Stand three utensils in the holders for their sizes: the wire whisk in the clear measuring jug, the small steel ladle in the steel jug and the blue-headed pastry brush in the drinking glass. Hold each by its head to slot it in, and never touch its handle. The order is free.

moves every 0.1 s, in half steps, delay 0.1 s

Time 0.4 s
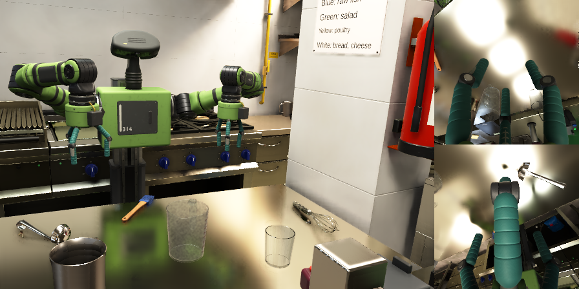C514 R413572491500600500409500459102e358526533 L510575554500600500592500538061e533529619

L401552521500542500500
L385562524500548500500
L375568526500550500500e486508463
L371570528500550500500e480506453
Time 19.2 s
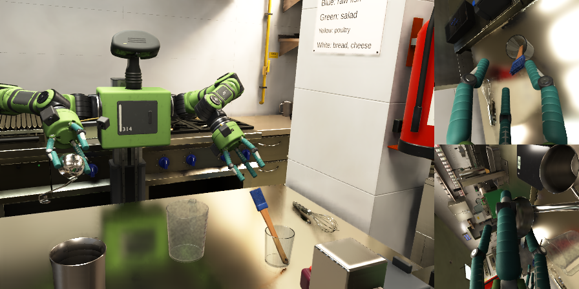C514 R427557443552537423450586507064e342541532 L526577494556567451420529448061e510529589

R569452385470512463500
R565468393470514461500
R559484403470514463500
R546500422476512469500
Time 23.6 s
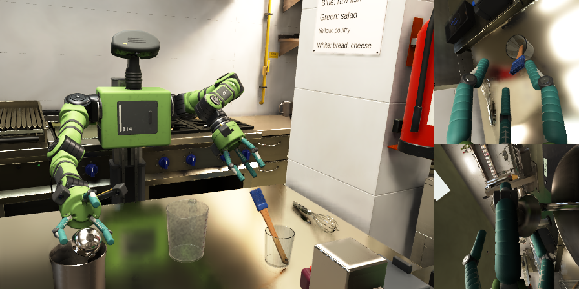C514 R441585417549498413481597487088e384580531 L526577494556567451420529448061e510529589

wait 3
R498502510502500500500 L506498504498496504518
R491502520 L516496509494492508500
R480502539 L533492518491484514500
R467500556 L547490528485478521500
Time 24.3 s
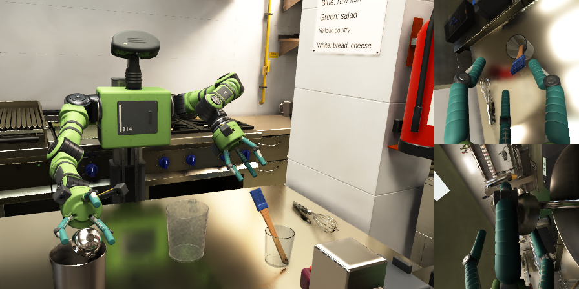C514 R441586419549499413481597488088e383583531 L526577494556567452420528447079e511529589

R461498566 L562490535483472527500
R457498570 L572492541481470529500
R465496560498500500500 L580494544479468531500
R474500545 L584500546479468531500
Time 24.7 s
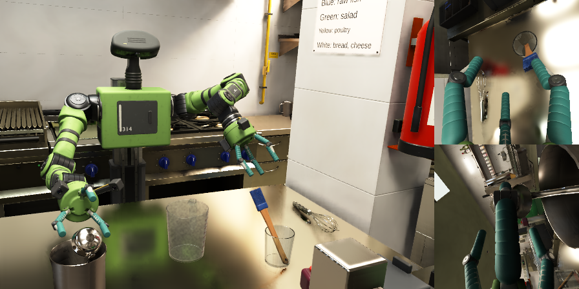C514 R436586428548499413480597488088e374598538 L535576499554570453426513434079e517530594

R485500525 L588506546479466531500e544510548
L588512546481466531500
L590516546481466531500
L590522546479468529500
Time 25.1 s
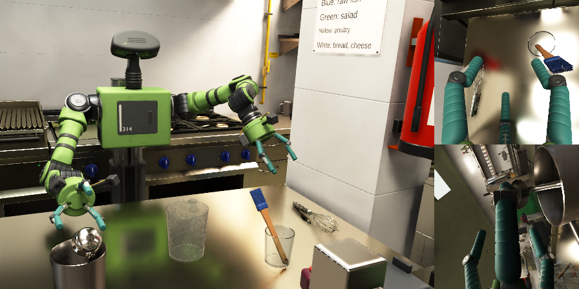C514 R432586433548499413480597488088e371604542 L548576506550574454438493422079e524531602

L588530546479468529500
L588536544479468529500
L586542542481466531500
R500500500 L582548540479466531500e526532531
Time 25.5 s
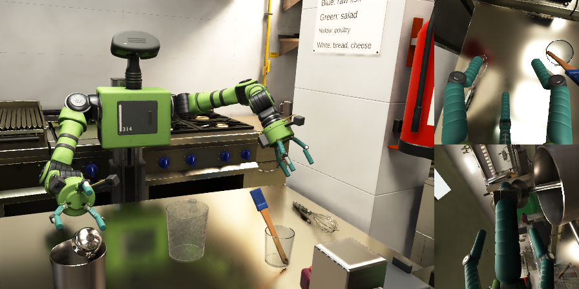C514 R432586433549499413480597488088e371604542 L562580513545577455456475414079e530536609

L578554536481466531500e519532525
L574560534479468529500
L567566529479468529500
L563570525479468529500
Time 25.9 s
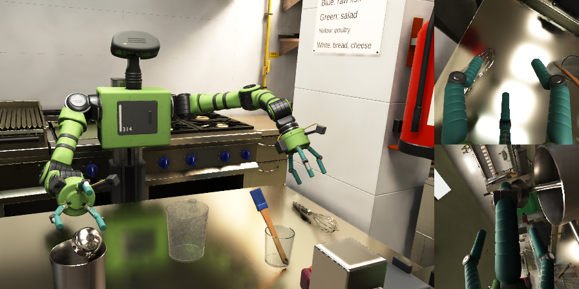C514 R432586433549499413480597488088e371604542 L575588519541579454478460411079e534541613

L555574519479466531500
L547576514481468531500
L536578508483472527500
L528572503487478521500
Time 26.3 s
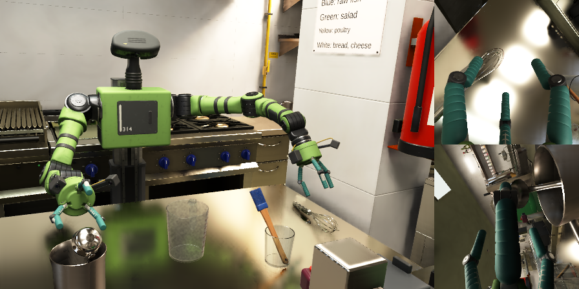C514 R432586433549499413480597488088e371604542 L584600523536580452501448414079e536549614

L520560499491484512500
L512542497
L506524498
L502512500
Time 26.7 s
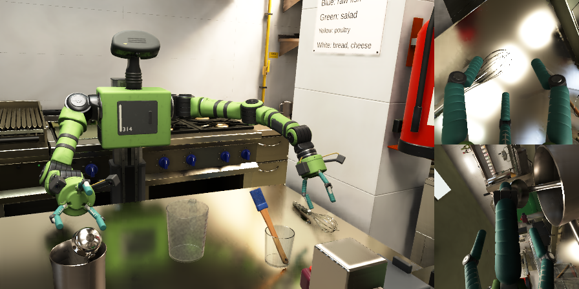C514 R432586433549499413480597488088e371604542 L588610523533580451515444419079e535555612

hold
L500500500500500500500
L500500500
hold
L502504498
L508514496500498500500
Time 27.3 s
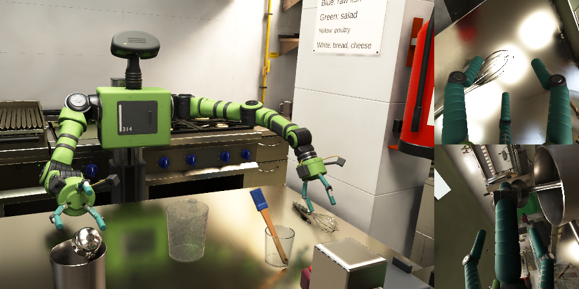C514 R432586433549499413480597488088e371604542 L588611523533580451516444419079e535556611

L512530489
L515548485
L515558481
L513560483
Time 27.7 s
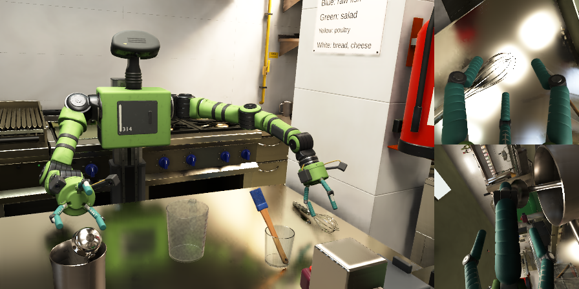C514 R432586434549499413480597488088e371604542 L590616521534580451516444419079e533559608

L509552486
L508540490
L504526494
hold
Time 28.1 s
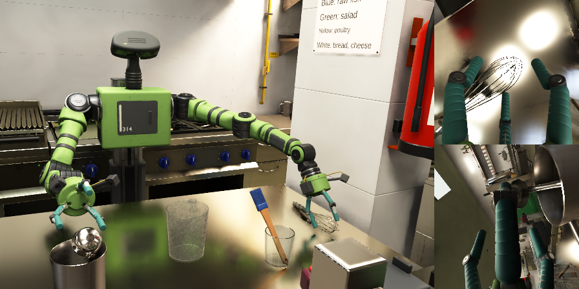C514 R432586433549499413480597488088e371604542 L592624519534580451516444419079e527566599

hold
hold
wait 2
R500500500 L502502498500500500463
Le479506477
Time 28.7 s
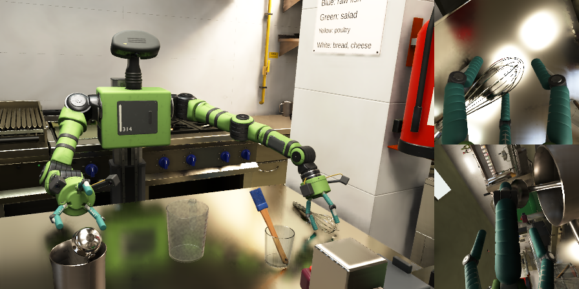C514 R432586433549499413480597488088e371604542 L592625519534580451516444419079e525567597

L500504500
L500502500
hold
L500500500
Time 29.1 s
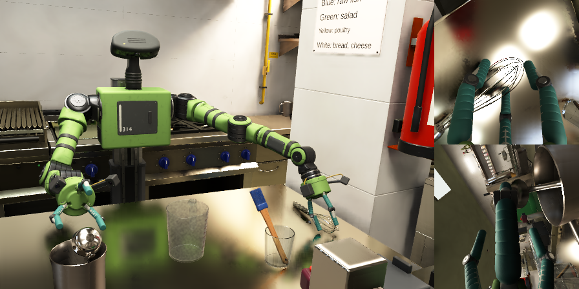C514 R432586433549499413480597488088e371604542 L592625519534580451516444419057e522568594

L500488498498498500500e525484525
L498470498e540470542
L494440496492496498500
L488414495488494497500
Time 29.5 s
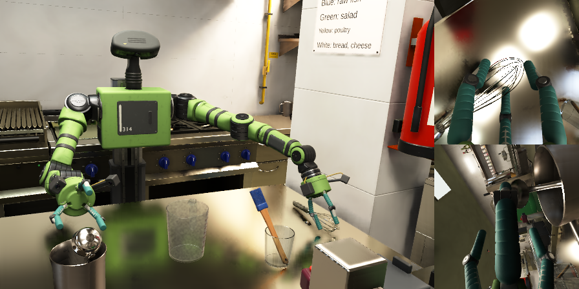C514 R432586433549499413480597488088e371604542 L592623518534580451517443420057e525567597

L477392489482492495500
L467378484478490493500
L457372476474488491500
L449370470474488491500
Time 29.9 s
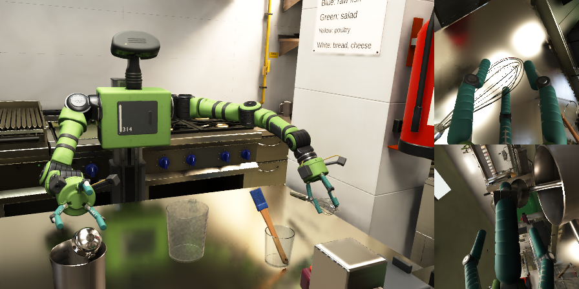C514 R432586434549499413480597488088e371604542 L589607517539573445518435426057e533556608

L438374465472488491500
L432378463474488493500
L426384458472486493500
L422388456474486491500e488452495
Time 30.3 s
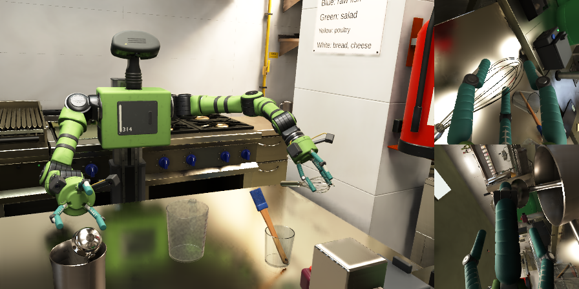C514 R432586434549499413480597488088e371604542 L579587511547563438519424438057e535547614

L416392452472486491500
L412396450472488491500
L407402448472488491500
L405408444472488491500
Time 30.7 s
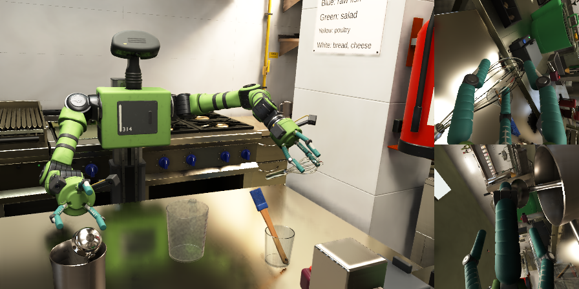C514 R432586434549499413480597488088e371604542 L566570504554550433519414452057e533540613

L401414443472486491500
L397418441472486491500e451470438
L393424441471486489500
L391428441469486489500
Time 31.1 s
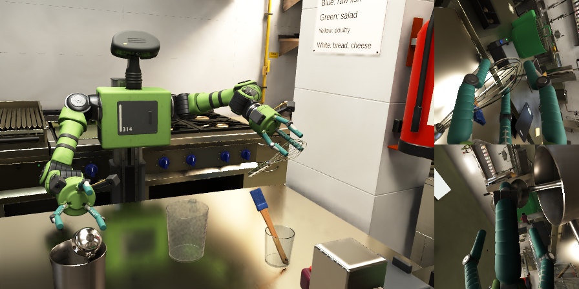C514 R432586433548499413480597488088e371604542 L551556495561537430518407467057e528536605

L389438439469484489500
L387444437467484490500
L383454436465484488500e404502415
L381460436463484488500e392510413
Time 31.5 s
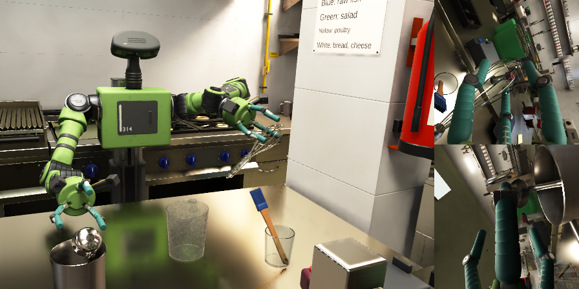C514 R432586434548499413480597488088e371604542 L534546485569521431514402484057e517533593

L383470438461482486500e378522414
L389482443461482486500e368538414
L408494452465484488500e377544432
L428502463472488491500
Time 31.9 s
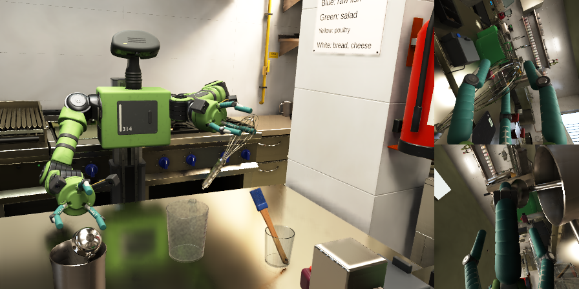C514 R432586434548499413480597488088e371604542 L516542475577502436508400506057e499536579

L455504478
hold
L492502498
hold
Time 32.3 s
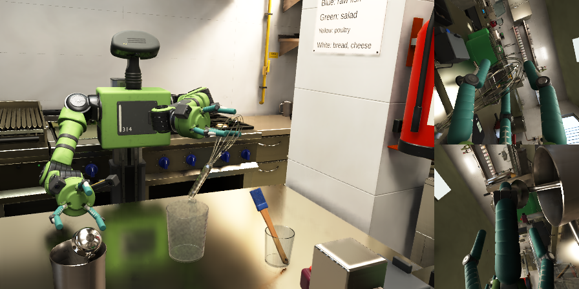C514 R432586433548499413480597488088e371604542 L508542471579493439504401516057e485541572

L500500500500500500500
hold
hold
hold
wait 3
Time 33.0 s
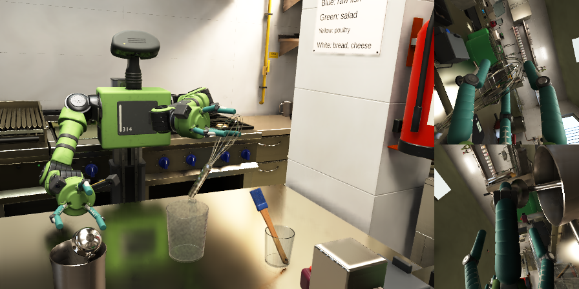C514 R432586433549499413480597488088e371604542 L508542471579493439504401516058e485542572

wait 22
L496514500
L494530502
L488560503
L484582505
L480602507
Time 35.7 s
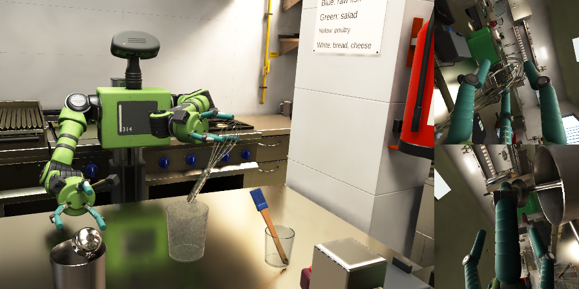C514 R432586434549499413480597488088e371604542 L507547472579493439504401516058e485543572

L478608507
L478612509e490556492
L478610509e484554493
L480600509
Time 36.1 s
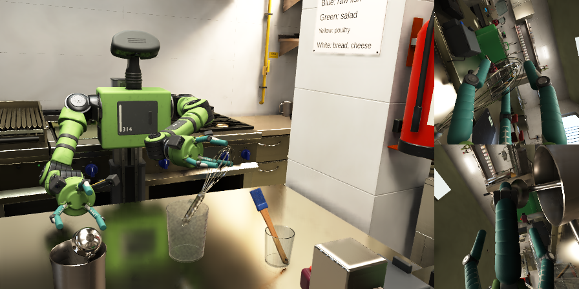C514 R432586433549499413480597488088e371604542 L504564473579493439504401516058e485552571

L482586507
L488564505
L492544502500500502522
L496526502
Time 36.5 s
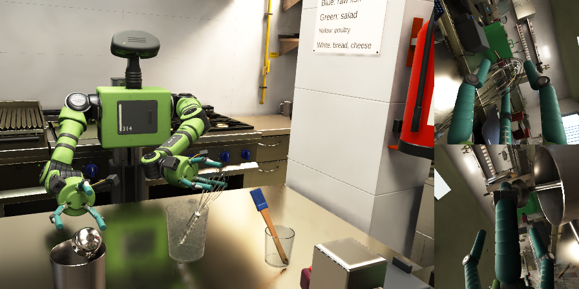C514 R432586433549499413480597488088e371604542 L501578474579493439504401516058e482559570

L498514502
hold
hold
hold
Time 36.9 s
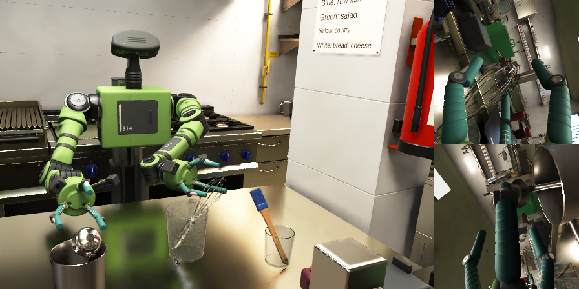C514 R432586434549499413480597488088e371604542 L501580474579494439505401516080e481562570

hold
L492500506
L483502513
L465502526
L450502538
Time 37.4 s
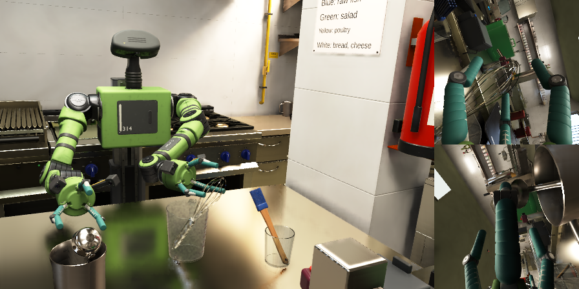C514 R432586433549499413480597488088e371604542 L499580475579494439505401516080e482561570

L436500549
L430498553e502482500
L429488557e496474496
L429480555
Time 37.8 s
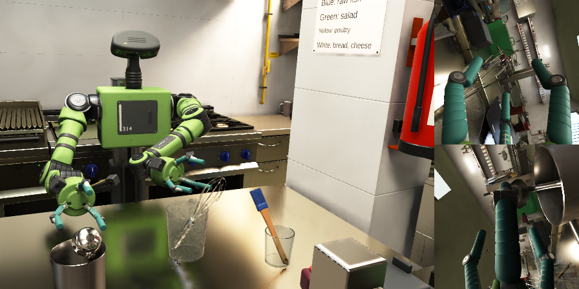C514 R432586434549499413480597488088e371604542 L490580482579494439505401516080e483559570

L438476547
L452480536
L471486521
L486492511
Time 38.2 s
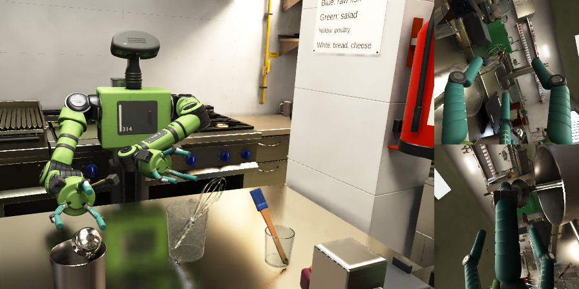C514 R432585434549498413480597487088e371604542 L480577490579494439505401516080e482556570

hold
hold
hold
hold
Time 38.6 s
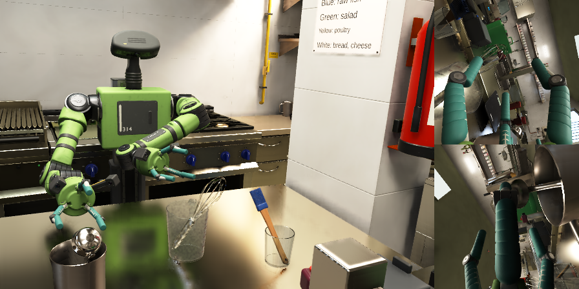C514 R432586433549499413480597488088e371604542 L479577490579494439505401516080e482555570

hold
hold
hold
hold
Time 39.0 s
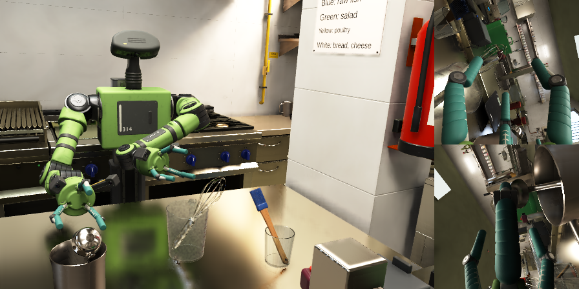C514 R432586433549499413480597488088e371604542 L479576490579494439505401516080e481555570

hold
hold
hold
hold
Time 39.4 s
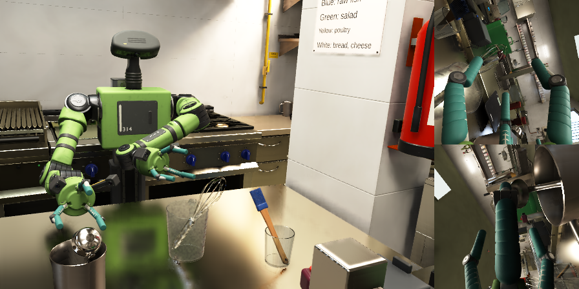C514 R432586434549499413480597488088e371604542 L479577490579494439505401516080e481555570

done
